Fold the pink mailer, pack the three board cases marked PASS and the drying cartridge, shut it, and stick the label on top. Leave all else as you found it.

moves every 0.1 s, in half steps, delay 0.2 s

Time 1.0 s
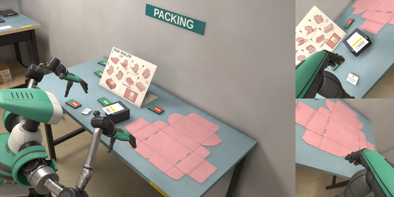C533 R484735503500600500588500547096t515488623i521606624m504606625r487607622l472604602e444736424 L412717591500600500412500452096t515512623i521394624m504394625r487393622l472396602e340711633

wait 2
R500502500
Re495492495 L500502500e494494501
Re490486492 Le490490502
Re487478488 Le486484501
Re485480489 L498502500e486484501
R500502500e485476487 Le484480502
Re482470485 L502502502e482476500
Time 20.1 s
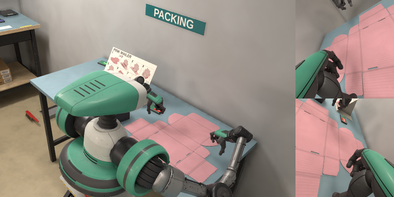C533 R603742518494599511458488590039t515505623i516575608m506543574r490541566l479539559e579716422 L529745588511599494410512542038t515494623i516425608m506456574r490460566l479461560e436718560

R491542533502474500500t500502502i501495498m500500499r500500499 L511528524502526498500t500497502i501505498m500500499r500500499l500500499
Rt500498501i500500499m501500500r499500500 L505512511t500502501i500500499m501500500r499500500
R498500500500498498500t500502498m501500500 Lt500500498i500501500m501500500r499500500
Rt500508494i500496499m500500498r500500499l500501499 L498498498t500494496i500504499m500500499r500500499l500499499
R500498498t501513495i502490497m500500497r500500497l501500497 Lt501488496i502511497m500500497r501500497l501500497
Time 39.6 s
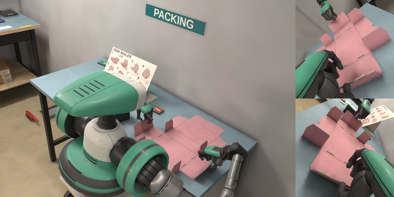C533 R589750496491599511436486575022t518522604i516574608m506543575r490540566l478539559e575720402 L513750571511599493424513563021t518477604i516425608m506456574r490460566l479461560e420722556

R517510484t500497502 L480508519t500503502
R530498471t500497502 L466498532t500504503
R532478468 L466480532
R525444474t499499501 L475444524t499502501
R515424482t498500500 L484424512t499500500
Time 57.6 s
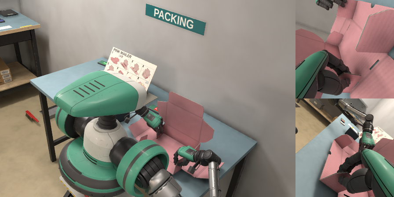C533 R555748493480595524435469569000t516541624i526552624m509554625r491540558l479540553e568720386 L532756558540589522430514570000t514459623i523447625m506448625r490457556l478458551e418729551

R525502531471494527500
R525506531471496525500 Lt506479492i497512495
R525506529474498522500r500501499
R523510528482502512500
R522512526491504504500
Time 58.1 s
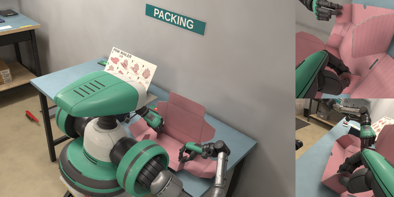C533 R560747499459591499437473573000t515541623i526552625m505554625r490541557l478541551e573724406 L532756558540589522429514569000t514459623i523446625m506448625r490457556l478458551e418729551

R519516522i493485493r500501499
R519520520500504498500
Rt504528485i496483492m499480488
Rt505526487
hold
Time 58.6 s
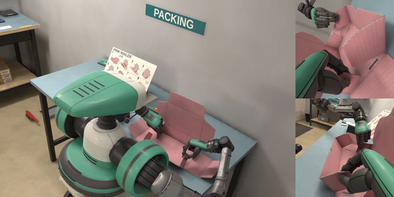C533 R565747503454588492439475575000t515543622i518554625m505556626r490543556l478542551e574724415 L532756558540589522430514570000t514459624i522446625m506448625r490457556l478458551e418729551

hold
R513520512500498500500t503526487
R525524521500492500500
R533526528500490500500
R530526526500490498500t502525487m498479487
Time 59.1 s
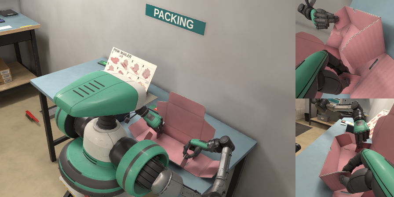C533 R566747504454589492439475575000t516543622i518554625m507555626r490543556l478542551e574724417 L532756558540589522430514570000t514459624i522446625m506448625r490457556l478458551e418729551

R526526523500494498500
R519526520t501526487i502481491
R515524519
R512522516
R511520514t497526487i498483492m499481488
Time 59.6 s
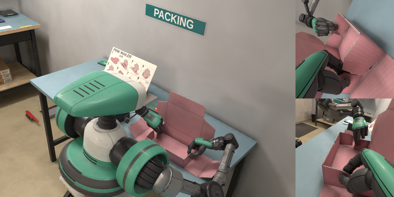C533 R572751510455588487433476570000t517543622i518554625m505554626r490543556l478542551e575722428 L532756558540589522430514570000t514459624i522446625m506448625r490457556l478458551e418729551

R509520512i497484493
Ri496486494m499482488
hold
R502510502t494527486
Lt506480491i499513494
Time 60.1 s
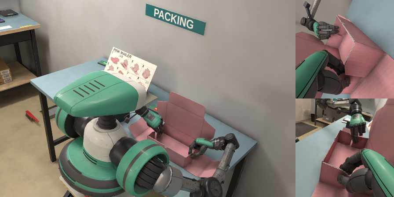C533 R574753512455588487433476571000t520542623i525554625m506553625r490543556l478542551e574722432 L532756558540589522430514570000t514459624i522446625m506448625r490457556l478458551e418729551

hold
Lt506481492m499515491
L498516502t502490497i498506498m499507496
Rt493526487 L497514503t499500500i499500500m501500500
L497506503t500501500i499499500m501499500
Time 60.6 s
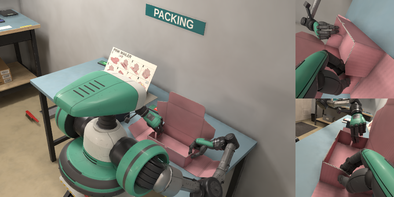C533 R574753512455588488433476570000t519542623i525554625m506553625r490543556l478542551e574722432 L532756558540589522429514569000t514460623i524447625m505448625r490457556l478458551e418729551

L499498504t501501500i499498500m501498500
L499468504t501501500i499498500m500498500
L499434504t501502500i499496500m500497500
L482422512492500502500t501509500i500491500m500490500r500501502l500501501
L456436530482500504500t501513500i501488500m500486500r500502506l501502505
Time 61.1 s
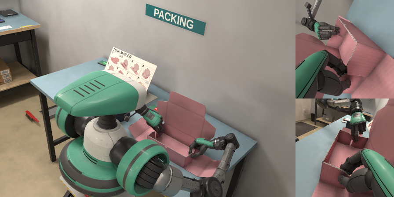C533 R574753513455589488433476570000t518542623i525554625m506553625r490543556l478541551e574722432 L531752559539590522429514569003t514462624i522444625m506445625r490457556l478458551e418728551

L426466547473502506500m500489500r500501504l500502504
Rt492526487 L411492559467502507500r501503504l501502506
L403510562462502506500r500502504
L402518565461502507500l501500504
R500512500 L403524562461502507500r500500502
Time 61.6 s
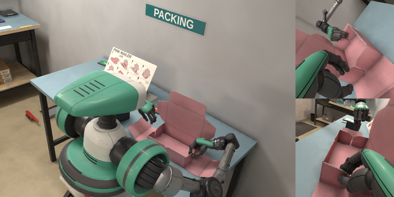C533 R574753513455589488433476571000t518542623i525554625m506553625r490543556l478541551e574722432 L516742567535594504429524566029t515475624i523431625m506431625r490460562l478461557e411721554

R500514500 L409530559462502504500r500500502
R500516500 L441546538467502499500r500499501
R500518500 L485566507474500492500r500499501
R502520500 L521568483483500487500r500499501
R502522500 L530552477490500490500
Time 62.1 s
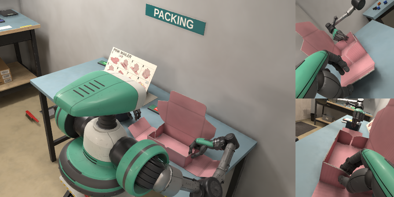C533 R574753513455589488433476570000t517542623i525554625m506553625r490543556l478541551e574722431 L496749578534590474430543557030t515476624i523431625m506431625r490460565l479461560e405720551

R502524500 L523528485
Rt492525487 L513514495498500498500
Rt502530484i495484492m499485490 L506504501
hold
hold
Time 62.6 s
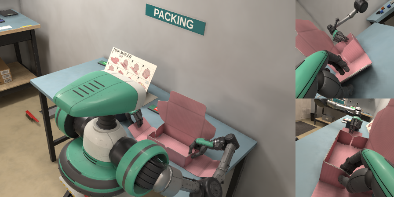C533 R574754513456589489433475570000t517542623i525554625m506553625r490543556l478541551e574722432 L501758574540586468433551554030t515476624i523431625m506431625r490460566l479461560e409727548

hold
R500522500 Lt500497500i500503500m500504500
Lt500496500i500505500m500505500
Lm500505500
Lt500497500i500505500m500505500
Lt500497500i500505500m500505500
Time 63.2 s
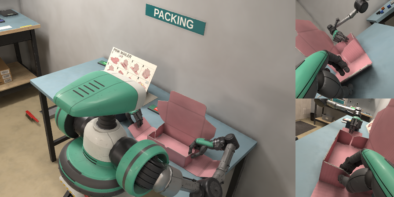C533 R574754513456589490433475570000t519543623i526555625m507554625r490543555l478541551e574722431 L501758574540586468433551554024t515473624i523434625m506434625r490460566l479461560e409728548

Lt500497500i500505500m500505500
Lt500497500i500505500m500505500
Lt500497500i500505500m500505500
Lt500497500i500505500m500505500
Lt500496501i500505500m500506500
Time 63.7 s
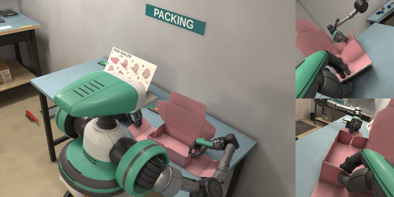C533 R574754513456589490433475570000t519543623i526555625m507554625r490543555l478541551e574722431 L501758574540586468433551554013t515469624i523441625m506442625r490460566l479461560e409728548

Li500505500m500505500
Lt500495500
Lt500494498i500503499m500503498
Lt501486495i499506497m499507496r500500497l500500498
Lt502479491i497510495m499510493
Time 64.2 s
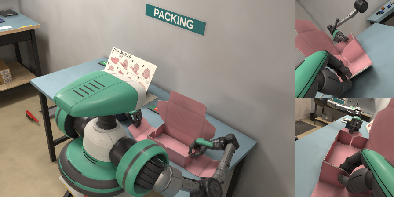C533 R574754513456589490433475570000t519543623i526555625m507554625r490543555l478541551e574722431 L501758574540586468433551554003t515466625i524447626m506448626r490460566l479461560e409728548

Lt502480492m499511494r500500497l501500497
L504498501r500500497
L509484494500500502500t502482493r500500497l501499498
L517470486503498505500r500500497l500500498e490484508
L526458480511498514500r500500497l500500498
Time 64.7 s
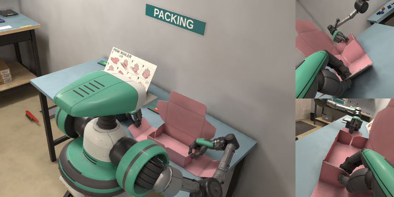C533 R575754513456589490433475570000t519543623i526555625m507554625r490543555l478541551e574722431 L501757574540586468433551554000t515462624i523448625m507447625r490460562l479460557e409728548

L535454474517500521500
L543452470520500526500r500499497l500499498
L542456468521500528500
L537464473520500526500
L532474479517500523500t503484494m498511494r499499499l500499498
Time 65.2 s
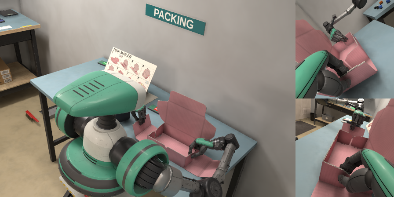C533 R575754513456589489433475570000t519543623i526555625m507554625r490543555l478541551e574722431 L507748569529593478427536558000t515461623i523448625m507449625r490460558l479460554e409722552

L529478481515500519500
L530478479515500521500
L539474471520500524500r500498499
L546470467523500528500
L549472464520500524500
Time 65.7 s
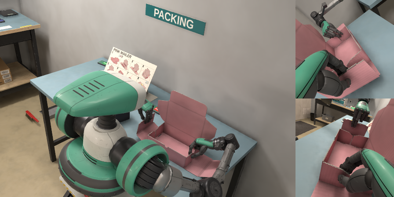C533 R575754513456589489433475570000t519543623i526554625m507554626r490543556l478541551e574722431 L514741563509599493422511562000t515461623i523448625m507449625r490458556l478458551e418718558

L543478470512500518500
L525488482506500509500
hold
L502502502
hold
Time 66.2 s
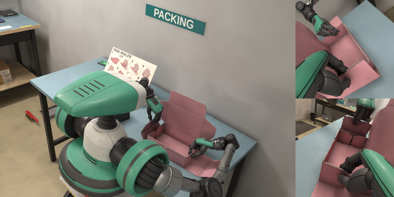C533 R575754513456589489433475570000t519543623i526555625m507554625r490543555l478541551e574722431 L522735557491599507422489561000t515461623i523448625m507448626r490457556l478458551e434715562

L502502502t503486495
L490504512494500493500t501494498i499504498m499505497
L471506527486500485500t500501500i500499500m500499500
L455512539480500476500i500499500m500499500
L450516544475500471500t500502500i500499500m500499500
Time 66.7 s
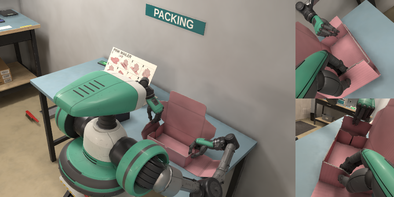C533 R575754513456589490433475570000t519543623i526555625m507554625r490543555l478541551e574722431 L522735557493600506422491562000t515461623i523448625m507448626r490457556l478458551e433715562

L450516544475500469500t500502500i500498500m500498500
L452512543475500469500t500503500i500496500m500496500
L454506543477500470500t500510500i500489500m500487499r500502504l500502504
L454500543480500474500t500513500i500486500m500485499r500501503l500501503
L457488538481500478500t500511501i501489500m500489500r500502507l501502506
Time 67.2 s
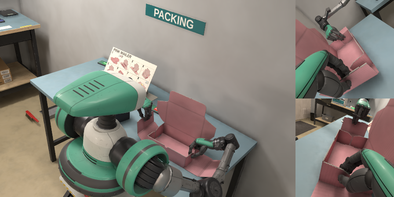C533 R575754513456589490433475570000t519543623i526555625m507554625r490543555l478541551e574722431 L510737566517598487424522561005t515465623i523445625m507445626r490457556l478458551e414717557

L464476533484500481500t500505501r500501504e475496491
L462490533483500479500t500500501r500500504l500500503e481502490
L457518538481500478500r500500502l500500502e486514483
L461550535484500481500r500500502
L473566526487500487500
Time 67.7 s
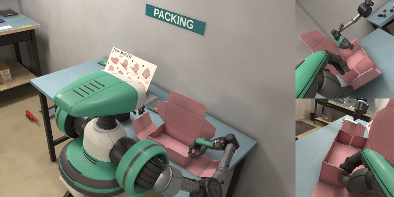C533 R575754513456589490433475570000t519543623i526555625m507554625r490543555l478541551e574722431 L500734574537589472431546555031t515477624i524431625m507431625r490459563l479461557e405718553

L490576512492500493500r500500501l501500501
L503578503r500501501
L508558498
hold
hold
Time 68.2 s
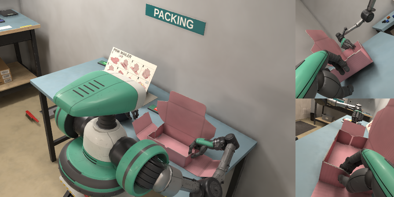C533 R575754513456589489433475570000t519543623i526555625m507554625r490543555l478541551e574722431 L494749579547581464436559550030t515476625i524431625m507431625r490459565l479461559e407725549

hold
L505506495498500498500
L511508485497498495500
L527510474497498495500
L544506468
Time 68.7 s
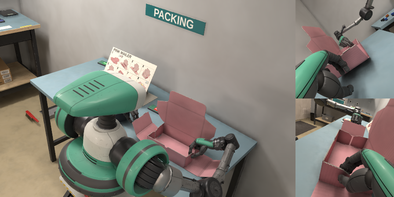C533 R575754513456589489433475570000t519543623i526555625m507554625r490543555l478541551e574722431 L495752578547581463437559550030t515476625i524431625m507431625r490460566l479461559e407726548

L553504464e512510497
L553500464498500500500
L551490464495500495500m499500500
L549478464492500490500
L548472467494500493500
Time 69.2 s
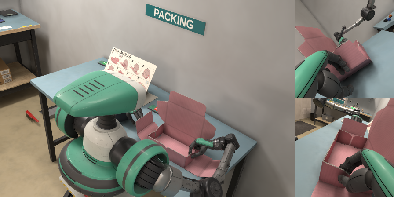C533 R575754513456589489433475570000t519543623i526555625m507554625r490543555l478541551e574722431 L504754570549579463438561548030t515476625i524431625m507431625r490460566l479461559e409729546

L546472467500500502500m500499500
L546476467509500512500m500498500
L546480467514500517500
L548484467517500521500i500498501
L548490467517500523500
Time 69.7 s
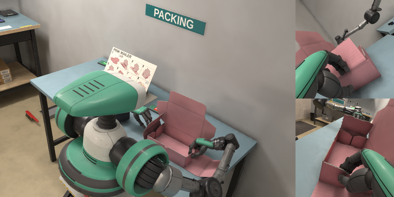C533 R575754513456589489433475570000t519543623i526555625m507554625r490543555l478541551e574722431 L516747561549578462438563548029t515476625i524432625m506431625r490460566l479461559e413732546

L549500464520500526500i500497501
L551512462521500530500
L542528468518500527500i501490502m501496502e536486523
Rt503528485i494486494m498479488 L528542479515500521500i501487503m501494503
L514546489509500514500i502484504m501491504
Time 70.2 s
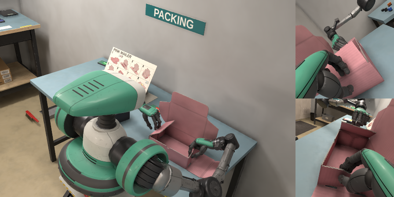C533 R574754513456589489433476570000t517543622i526553625m507558627r490543556l478541551e574722432 L526744554532592476428540556024t515476625i523439623m506435623r490460566l479461559e420727553

Rm498477487 Li502482505m501493503
Li503479506m501500500
Ri498484493 Li504477506m500502499
Li504475506m499503499
Li505473506
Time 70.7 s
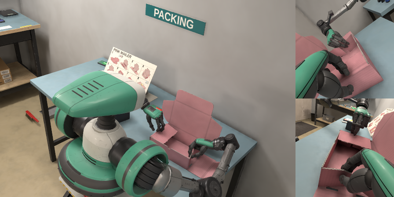C533 R574754512455589488433476570000t516544622i522554625m506558627r490543556l478541551e574722432 L528745551526595483425531558026t515476625i522442621m507428626r490460566l479461559e423725555

Ri494487494 Li505472506
Li505471506
L507528496497502503500i505470506
L508510500493504495500i506469505
Rt505527486i497485493 L510500500487504488500i506469504
